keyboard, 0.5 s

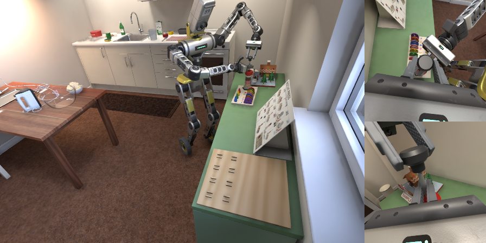R 483 624 1515, 90 18 40, 41 0 -91, 9. L 467 547 1510, -35 74 -57, -85 0 53, 38. Base. Camera 831, -6 59 81, 100 10 0

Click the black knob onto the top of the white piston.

R> x9 L> f10 x38
